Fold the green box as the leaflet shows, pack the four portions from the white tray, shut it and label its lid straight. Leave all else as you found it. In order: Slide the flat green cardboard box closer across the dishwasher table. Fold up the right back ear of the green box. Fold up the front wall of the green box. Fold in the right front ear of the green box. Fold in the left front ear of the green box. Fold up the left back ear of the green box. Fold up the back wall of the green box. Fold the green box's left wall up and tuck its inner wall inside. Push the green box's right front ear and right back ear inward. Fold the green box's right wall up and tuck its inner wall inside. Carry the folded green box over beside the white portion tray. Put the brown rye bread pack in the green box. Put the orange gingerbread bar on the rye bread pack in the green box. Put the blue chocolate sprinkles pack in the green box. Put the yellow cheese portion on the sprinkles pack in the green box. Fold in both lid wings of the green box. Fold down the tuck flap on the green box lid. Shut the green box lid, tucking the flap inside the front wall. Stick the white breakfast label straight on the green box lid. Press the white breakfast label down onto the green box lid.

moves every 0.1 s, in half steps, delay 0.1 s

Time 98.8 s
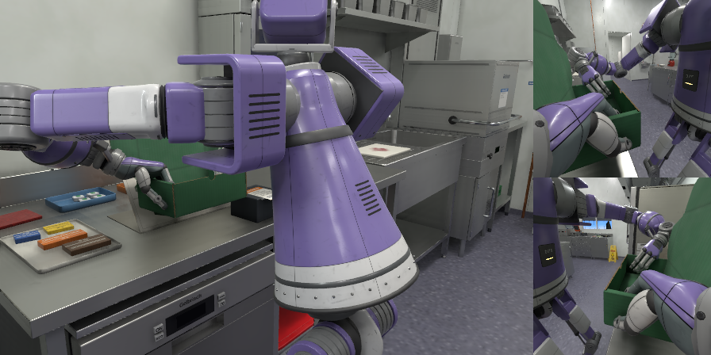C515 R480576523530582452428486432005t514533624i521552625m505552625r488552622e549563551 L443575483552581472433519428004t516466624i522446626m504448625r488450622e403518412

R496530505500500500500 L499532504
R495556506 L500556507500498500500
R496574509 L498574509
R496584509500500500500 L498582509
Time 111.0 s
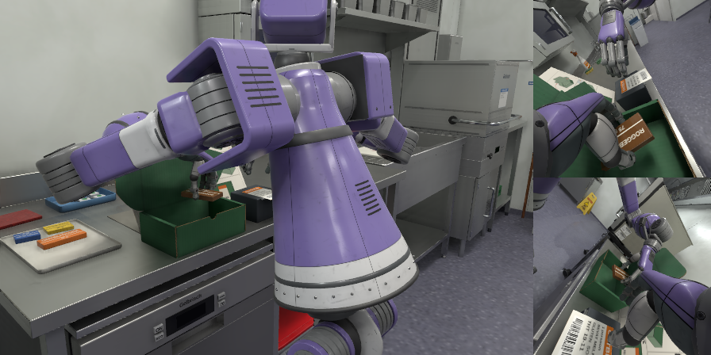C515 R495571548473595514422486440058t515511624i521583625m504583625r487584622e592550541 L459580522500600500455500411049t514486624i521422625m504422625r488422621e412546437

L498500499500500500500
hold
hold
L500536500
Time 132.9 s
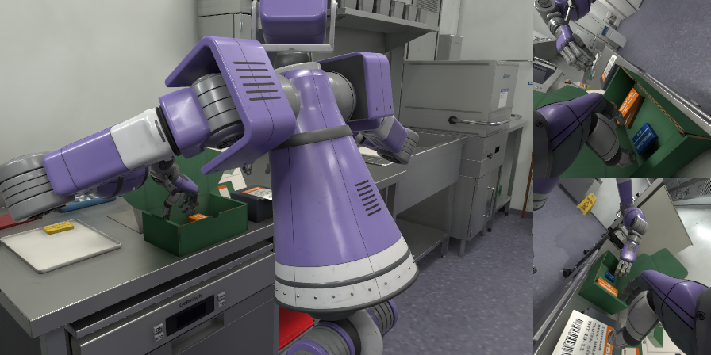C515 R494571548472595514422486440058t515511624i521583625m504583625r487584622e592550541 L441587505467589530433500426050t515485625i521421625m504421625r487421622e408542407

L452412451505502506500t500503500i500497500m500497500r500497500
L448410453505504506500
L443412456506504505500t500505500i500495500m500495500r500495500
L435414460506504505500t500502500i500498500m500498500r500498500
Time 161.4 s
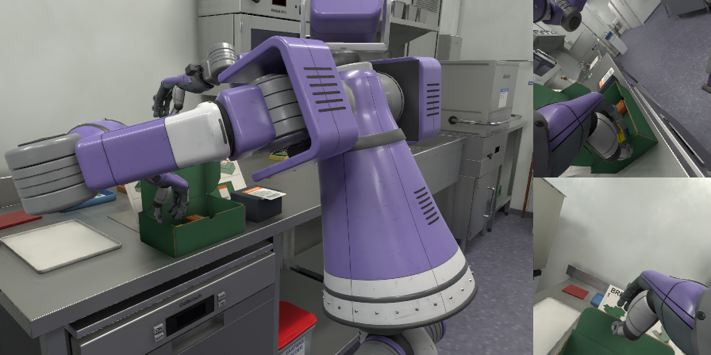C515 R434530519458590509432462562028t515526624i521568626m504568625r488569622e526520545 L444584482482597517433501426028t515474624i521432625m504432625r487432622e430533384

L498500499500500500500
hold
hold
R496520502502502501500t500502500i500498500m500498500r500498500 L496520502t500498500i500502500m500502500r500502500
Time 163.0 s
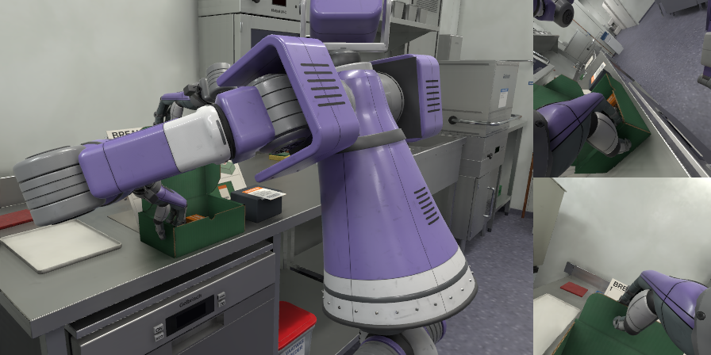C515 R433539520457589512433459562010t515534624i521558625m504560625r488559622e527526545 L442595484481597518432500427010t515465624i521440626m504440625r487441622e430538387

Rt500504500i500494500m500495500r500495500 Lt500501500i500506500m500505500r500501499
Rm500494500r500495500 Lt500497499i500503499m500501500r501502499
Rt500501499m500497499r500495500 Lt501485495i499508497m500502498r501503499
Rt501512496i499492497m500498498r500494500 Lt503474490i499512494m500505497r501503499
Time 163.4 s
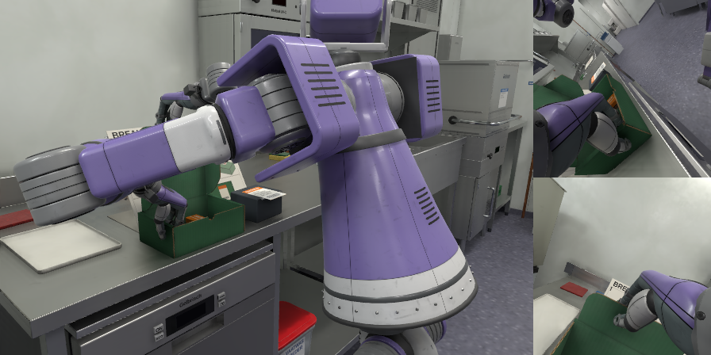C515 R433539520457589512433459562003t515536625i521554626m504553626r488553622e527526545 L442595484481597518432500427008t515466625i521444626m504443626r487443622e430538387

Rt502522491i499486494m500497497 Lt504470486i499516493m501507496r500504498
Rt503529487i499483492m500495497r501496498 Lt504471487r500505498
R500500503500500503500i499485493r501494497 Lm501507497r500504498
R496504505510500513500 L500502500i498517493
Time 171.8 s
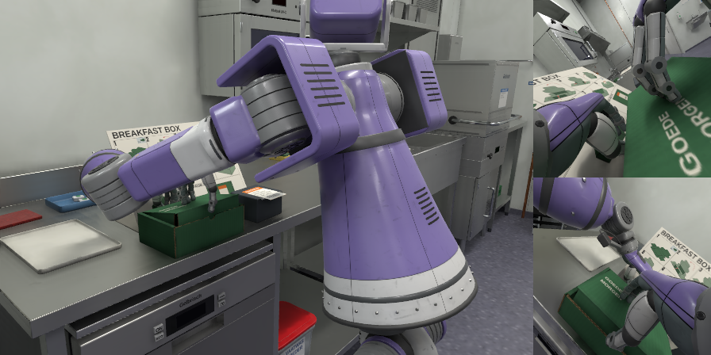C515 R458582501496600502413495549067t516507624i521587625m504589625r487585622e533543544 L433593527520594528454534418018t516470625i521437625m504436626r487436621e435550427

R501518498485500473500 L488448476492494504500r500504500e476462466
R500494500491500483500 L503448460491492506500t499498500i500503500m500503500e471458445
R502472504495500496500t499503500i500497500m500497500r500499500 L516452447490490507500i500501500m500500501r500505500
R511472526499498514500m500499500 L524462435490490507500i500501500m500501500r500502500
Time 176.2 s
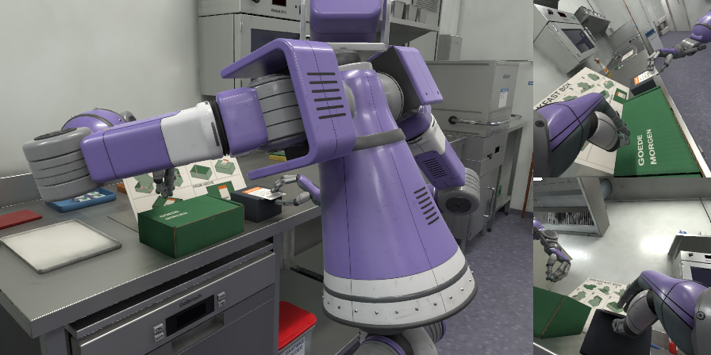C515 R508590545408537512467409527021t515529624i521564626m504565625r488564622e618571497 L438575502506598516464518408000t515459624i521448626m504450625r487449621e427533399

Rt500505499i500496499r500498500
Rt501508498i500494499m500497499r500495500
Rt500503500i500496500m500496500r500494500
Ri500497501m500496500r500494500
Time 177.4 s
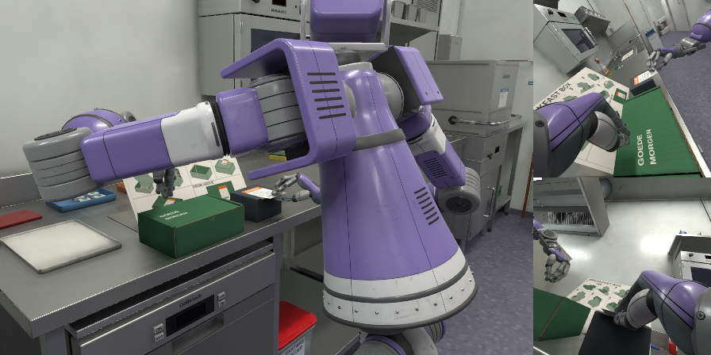C515 R508586545408537512467410527000t515538624i521550625m504555625r487559621e619570498 L438575502507598516464518408000t515459624i521448626m504450625r487449621e427533399

R488420509t502515494i499495497m500496498
R485412513t502516494i499495497
R481410515t502513495i500497498
R476426502507494498500i500497498
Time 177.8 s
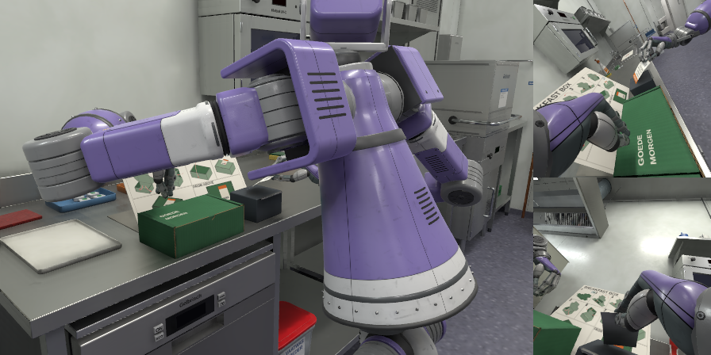C515 R506572547408537512467410527000t514539624i520549625m504553624r487558621e621567501 L438575502506598516464518408000t515459624i521448626m504450625r487449621e427533399

R469450481518486493500t503513495i500497498
R464472468524480488500
R464478462528476486500
R462480461528476486500
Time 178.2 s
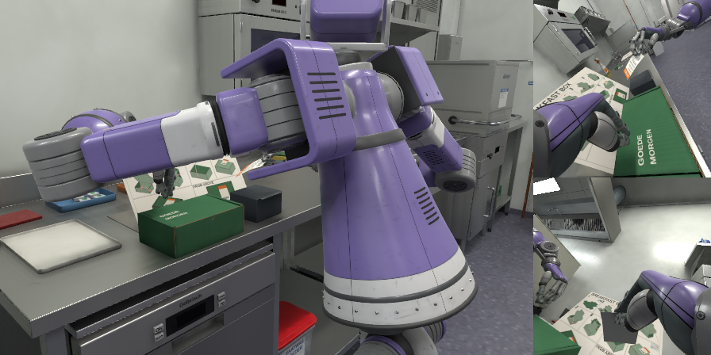C515 R498562542410543506458410508000t514539624i521549625m504553624r487557621e621559515 L438575502506598516464518408000t515459624i521448626m504450625r487449621e427533399

R462478461528476486500
R460478460528476486500
R460476460528476486500t503515495i500496498
R472478484519490492500t503517494i500494497m501497499
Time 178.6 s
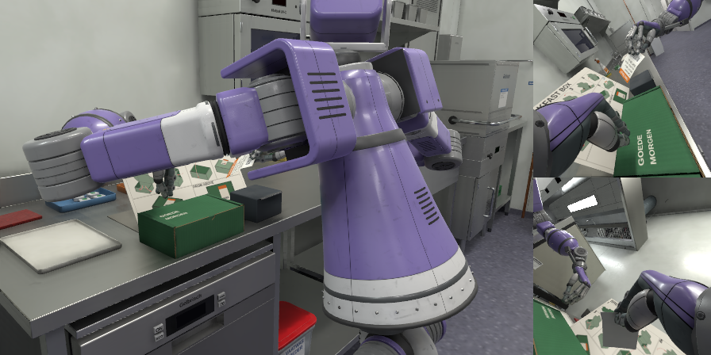C515 R491558535413550501450414486000t514539624i521549625m504553624r487557621e618551526 L438575502506598516464518408000t515459624i521448626m504450625r487449621e427533399

R484476521509510502500t504519492i499493496m501496498
R494474548500526510500i499493496
R497472560496534515500t503513495i499497498m500497498
R498476559495534514500i500496497
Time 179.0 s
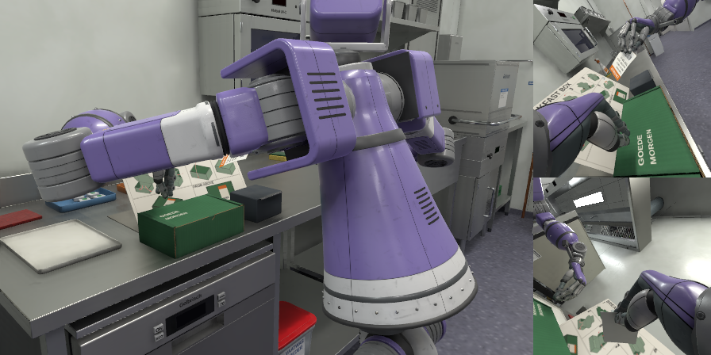C515 R488553540413548511450414485000t515540624i521549625m505553624r487557621e615550530 L438575502506598516464518408000t515459624i521448626m504450625r487449621e427533399

R500482553496530512500i500496498
R504492554496530505500t503512496
R511506559494534498500i499493497m500497499
R515512562492538494500t502510497
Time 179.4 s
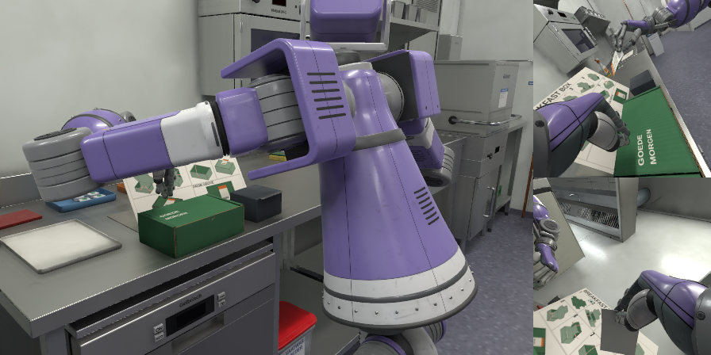C515 R489550552415544529454411499000t515541623i521551626m504554624r487557621e612561523 L438575502507598516464518408000t515459624i521448626m504450625r487449621e427533399

R520518563490538493500t502512496i499491496
R516514552494532495500t503514495i499490496m500496498
R510512540495524496500t503512495i499491496
R485508503494510501500t503510496
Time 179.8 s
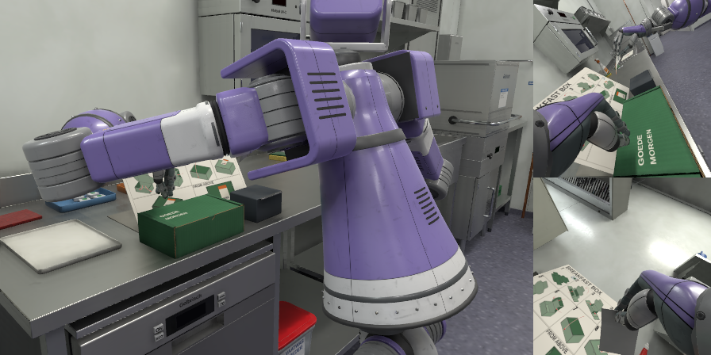C515 R492553564426549545452414515000t515542623i521552625m504554624r487557621e609568517 L438575502506598516464518408000t515459624i521448626m504450625r487449621e427533399

R453510459491496506500t502509496i500492496
R431512429489488511500i500492497m500497499
R424514422487486513500
R424514422487484513500
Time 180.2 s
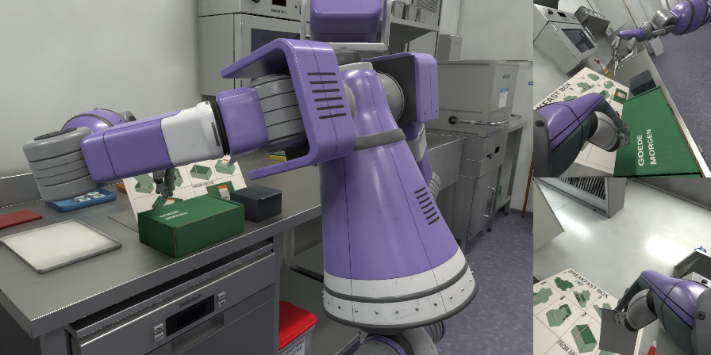C515 R480556554421548539457412521000t515541623i521551625m504554624r487557621e597579513 L438575502506598516464518408000t515459624i521448626m504450625r487449621e427533399

R424512422487484513500
R424512422487484513500
R424514422487484513500t502511496
R424514422487484513500t502510497
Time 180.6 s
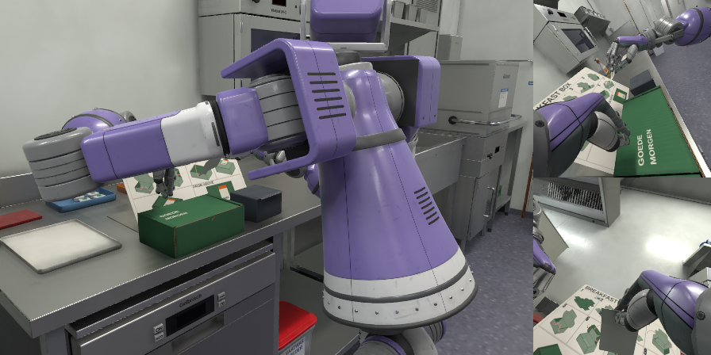C515 R466558539414544527462411524000t515541623i521551625m504553624r487557621e586585507 L438575502506598516464518408000t515459624i521448626m504450625r487449621e427533399

R424514422489484511500
R434512432490486510500
R449510448491488508500t502511496m500496498
R467506467495492506500t502510497
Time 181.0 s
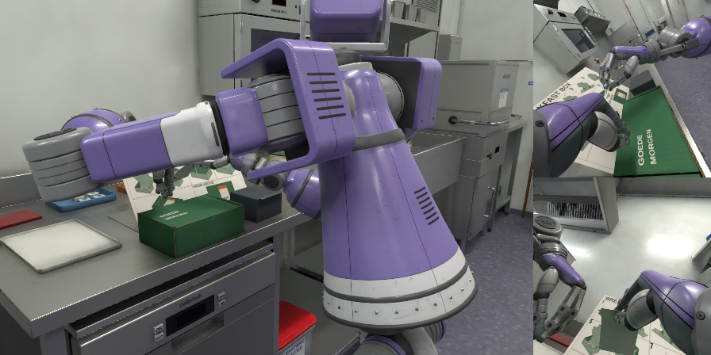C515 R451560524409538515466410527000t515541623i521551625m504554624r487557621e572591498 L438575502506598516464518408000t515459624i521448626m504450625r487449621e427533399

hold
hold
hold
hold
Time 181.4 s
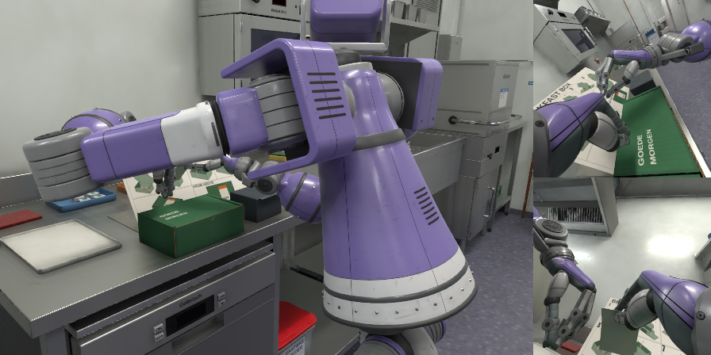C515 R448561521408537513468409527000t515541624i521552625m503553624r487557621e569592496 L438575502506598516464518408000t515459624i521448626m504450625r487449621e427533399

hold
R513518490t502508497m501497498
R529534479t502506497i499494497r500501501
R543540467t502505498i499494498m501498499
R549536462t502504498i499495498
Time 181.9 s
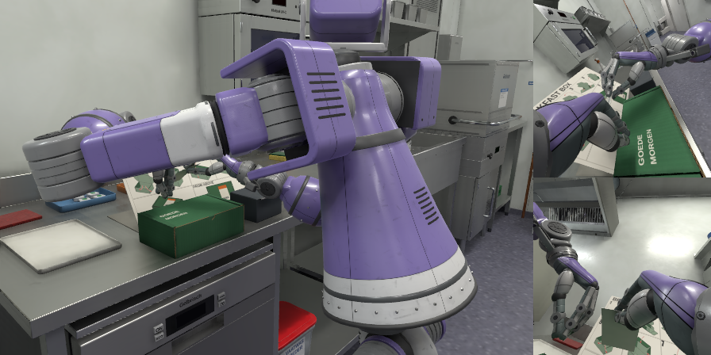C515 R451564519408537512467409527000t515541624i521552625m504553624r487558621e572592493 L438575502507598516464518408000t515459624i521448626m504450625r487449621e427533399

R545538464t501504499i500496498r500499500
R537540468t501503499i500496498
R529542475i500497499m500499500
R523544480
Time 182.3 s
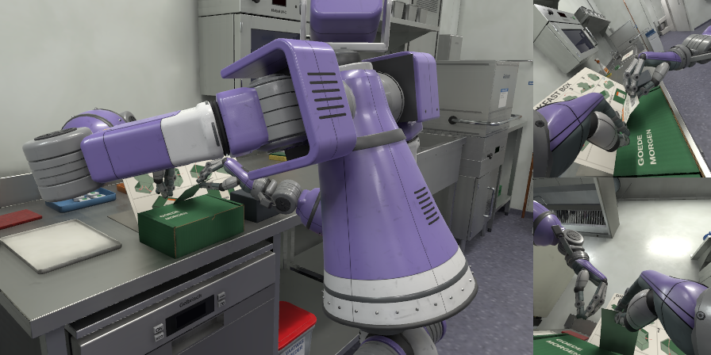C515 R460572512408537513468409527000t515540624i521551625m505553624r487558621e582592483 L438575502507598516464518408000t515459624i521448626m504450625r487449621e427533399

R519548485
R514546488
R508532493
R502512497
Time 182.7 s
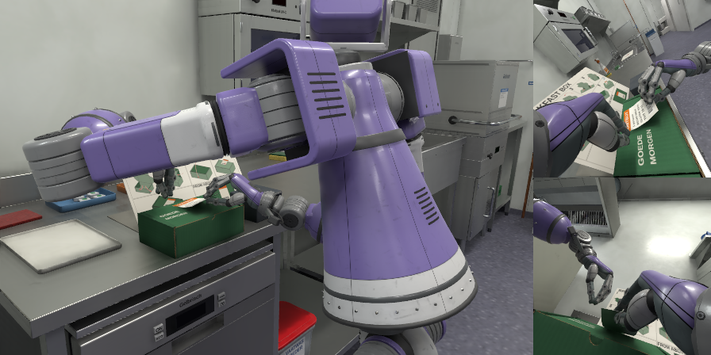C515 R464582508408537512468409527000t516540624i521551625m504553624r487557621e587591476 L438575502507598516464518408000t515459624i521448626m504450625r487449621e427533399

hold
hold
hold
R497500498500506500500
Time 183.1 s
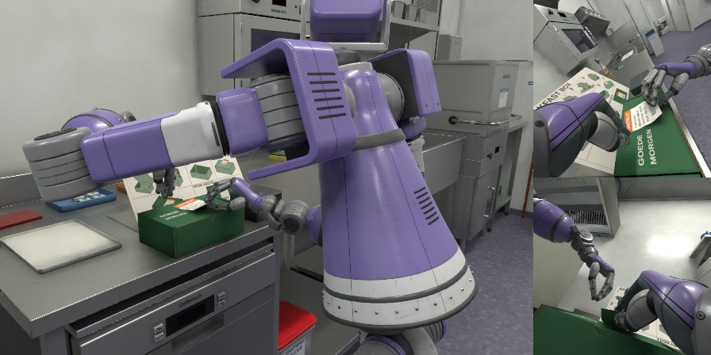C515 R464583508408537512468409527000t516540624i521551625m504553624r487557621e587591476 L438575502506598516464518408000t515459624i521448626m504450625r487449621e427533399

R496500495500510500500
R496500495t501503499
hold
hold
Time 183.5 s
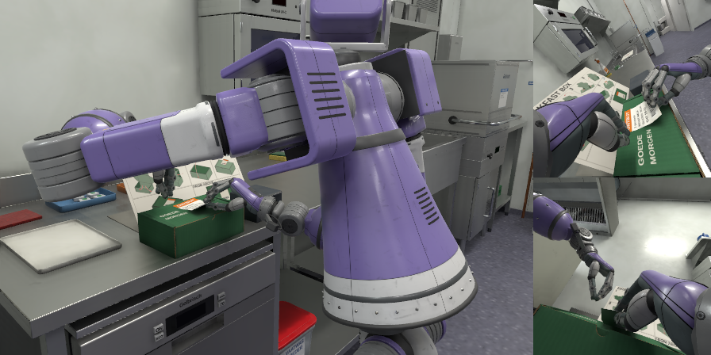C515 R464583507408537516469409528000t516540624i521551625m504553624r487557621e586591471 L438575502507598516464518408000t515459624i521448626m504450625r487449621e427533399

hold
L527512528t500496499i499503499m500501499
L555524557500498500500
L573530573e501514571
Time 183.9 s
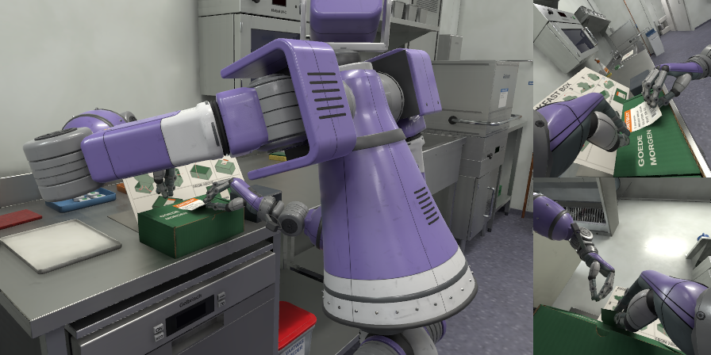C515 R464583507408537516469409528000t516540624i521551625m504553624r487557621e585591471 L439576504506598516464518408000t515459624i521448626m504450625r487449621e427534401

L571526572500498500500
L546522545t501496499i500504499
L521520521
L505532504
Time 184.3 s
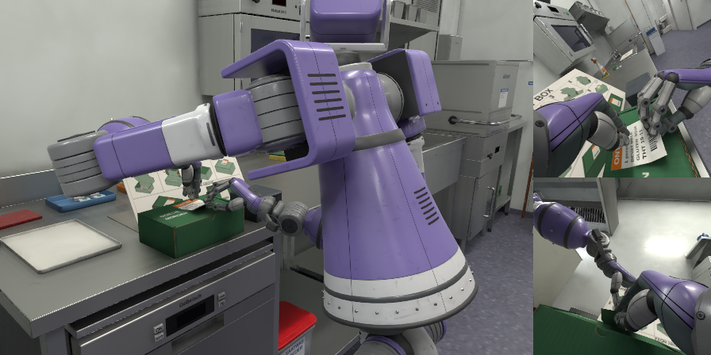C515 R464583508408537516469409528000t516540624i521551625m504553624r487557621e585591471 L453581517506599516465517408000t515459624i521448626m504450625r487449621e428537415

Rt501502499i500498499 L500540500
Rt500501500i500499500m500500499 L500532500
Rt501502499i500501500m500501500r500501500 Lt500494498i500505498
Rt501502499m500502500r500502500 Lt500493498i500506498
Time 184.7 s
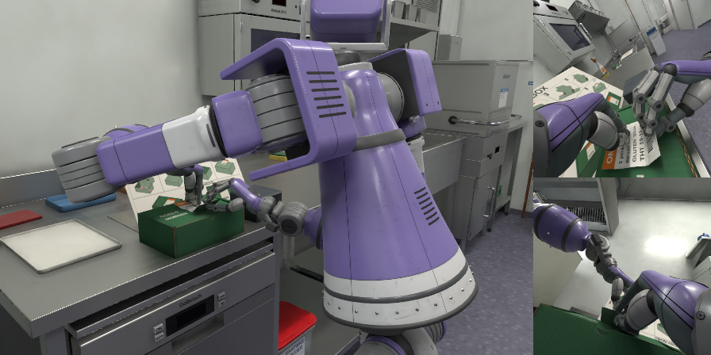C515 R464583507409537517469409528001t514536624i521551625m505553624r487557621e585591471 L453585518506598517465518408000t516457624i521448626m504450625r487449621e429539415

Rt502501499i500503500m500503501r500503500
Rt502500500i500503500m500504501r500503500 Lm500502499
Rt502496500i500508500m500507501r500506500 Lt500495498m500501499
Rt502494500i500509500m500507501
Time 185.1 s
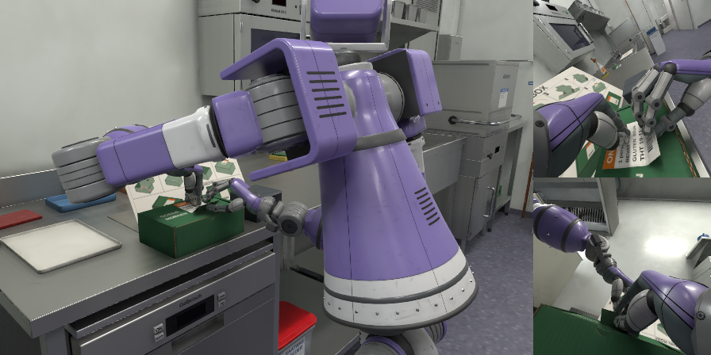C515 R464583507408537516469409528005t514535624i521554625m505556624r487560621e585591471 L453585517506598517465518408000t515457624i522448626m504450625r487449621e429539415

Rt502493499r500502500
Lt501493497i499507497m500502499
Rt501496500 Lt501493498
R500502500498502499500m500501500
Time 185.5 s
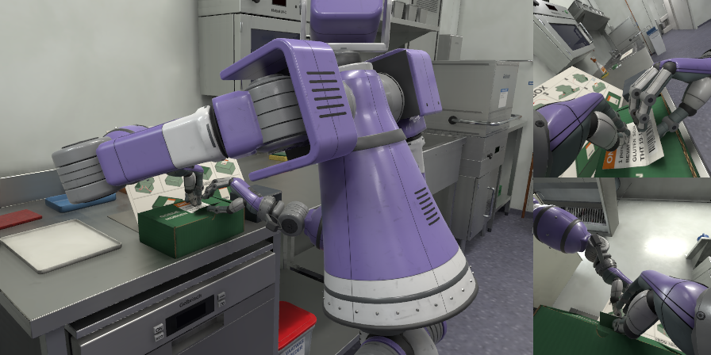C515 R464582507408537516469409528018t515530623i521563625m504562625r487564621e585591471 L453586517506598517465518408000t515457623i522448626m504450625r487449621e429539415

hold
Rt501496501 Lt501493498
hold
Rt501496501
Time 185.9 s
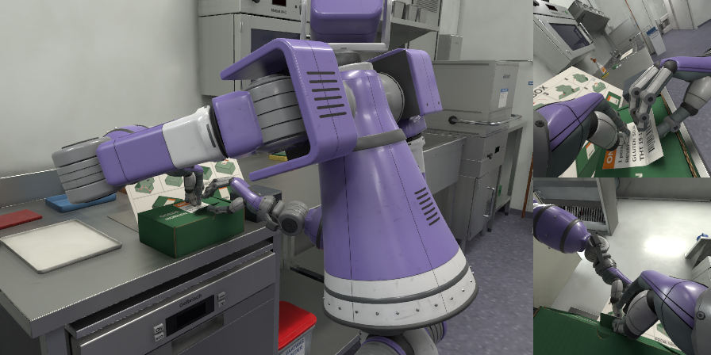C515 R464582507409537517469410529019t515529624i521563625m504563625r487564621e585591470 L453586517506598517465518408000t515456624i522448626m504450625r487449621e429539415

Rt500496501
hold
Rt500496501e505500514
hold
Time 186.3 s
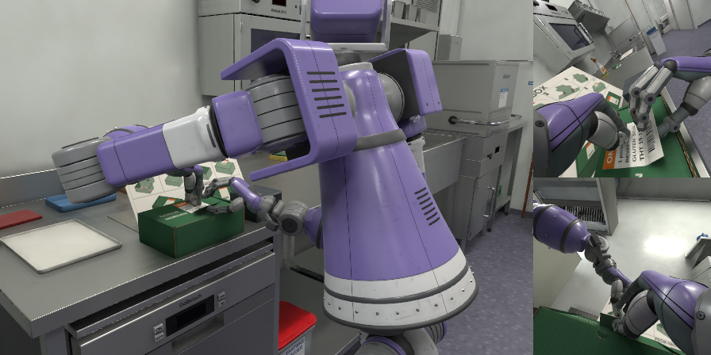C515 R464582507409537517469410529020t515529624i521563625m504563625r487564621e585591470 L453586517506598517465518408000t515456624i522448626m504450625r487449621e429539415

R499504502500500500500e505500519 Li499506498
Re505500519
Rt500497501 Lt500494498
Re503500515 Li499506498
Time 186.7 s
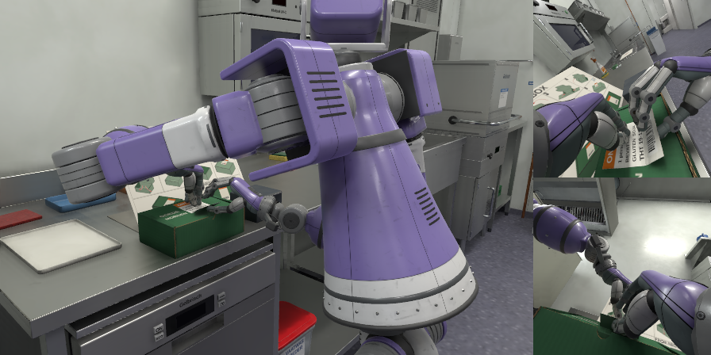C515 R464582507409537517469409529020t515529624i521563625m504563625r487564621e587591474 L453586517506598517465518408000t515456624i522448626m504450625r487449621e429539415

R502504501
R504504498
R509504494 Lt500495498
R510504493t500497500 Li499505498
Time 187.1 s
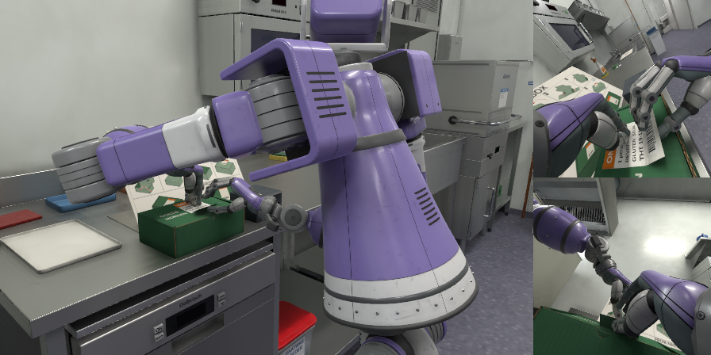C515 R464582507409537517469409529020t515528625i521563625m504563625r487564621e588591475 L453586517506598517465518408000t515456624i522448626m503450625r487449621e429539415

R510504493
R509502494t500498500 Lt500495497i500505498
R513502490t500498500 Li500505498
R519502485
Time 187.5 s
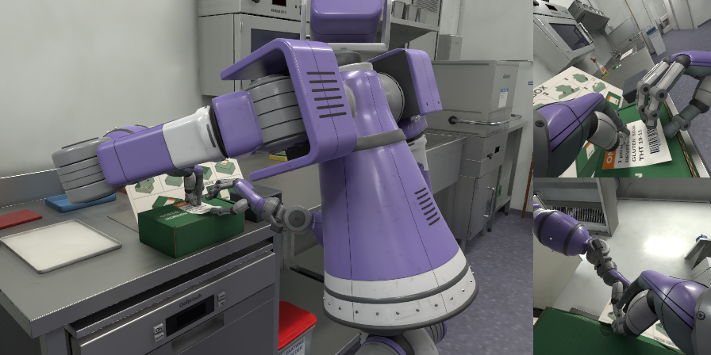C515 R467583505409537517469409529020t515528625i521563625m504563625r487564621e590590474 L453586517506598517465518408000t515456623i522448626m504450625r487449621e429539415

R518502486 Lt500494498i499505498
hold
R502500501t500501500 Lt501494499i499505498
Rt500503500 Li499506498
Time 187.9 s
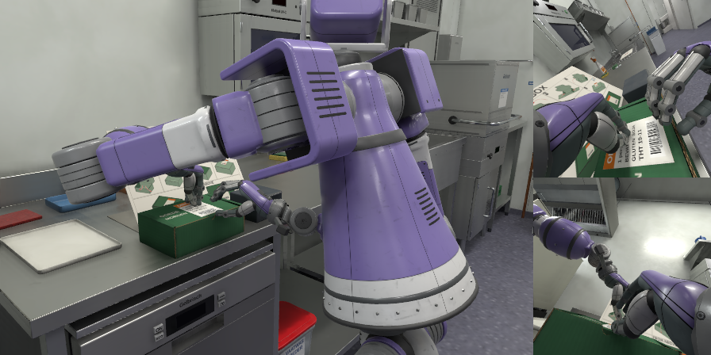C515 R470583502409537517469409529022t515527625i521563625m504563625r487564621e594589472 L453586517506598517465518408000t515456622i522448626m504451624r487449621e429540415

Rt500504500 Lt501494499
Lt501493499i498507498
hold
R498502503
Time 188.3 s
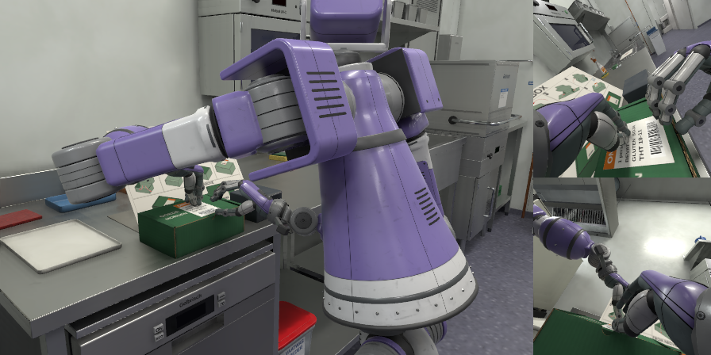C515 R470583502409537517469409529018t515530625i521563625m504563625r487564621e594589472 L453586517506598517465518408000t515456623i522448626m504451624r487449621e429539415

Lt501495499i499506498m501501500
Lt501496499
hold
Lt500497498i500505498
hold
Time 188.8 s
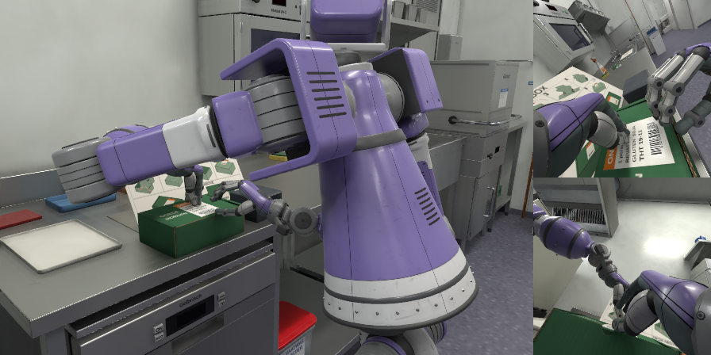C515 R470583502409537517469409529018t515531625i521563625m504563625r487564621e593589472 L453586517506598517465518408000t515456624i521447626m504450625r487449621e429539415

hold
Lt501494498i499506498m500502499
R506494512t500497500i500503500m500502500r500502500 L501514498t500496498i499505498
R524474534 L500504497t500497499
R540458553t500496500i500504500m500504500r500504500 L494494501m500501499
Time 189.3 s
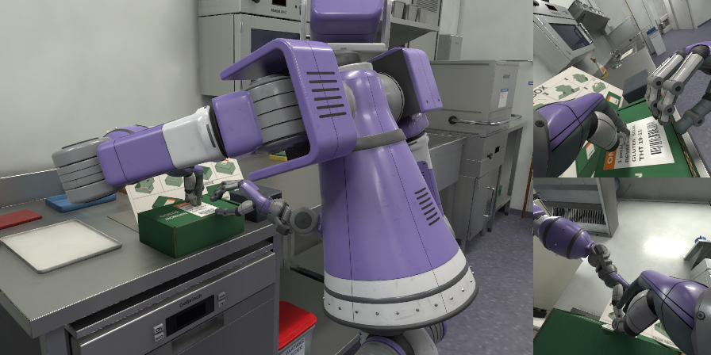C515 R470582503409537517469409529019t515530625i521563625m504564625r487564621e594589473 L453586517506598517465518408000t515456623i521448626m504450625r487449621e429539415

R547448561i500503500 L486490509t501498500
R548448559t500497500i500503500m500504500r500504500 L477490517t501497500m500501500
R547448561t500497500i500503500m500503500r500504500 L473500522i500504499
R545452560t500497500i500503500m500503500 L478508519
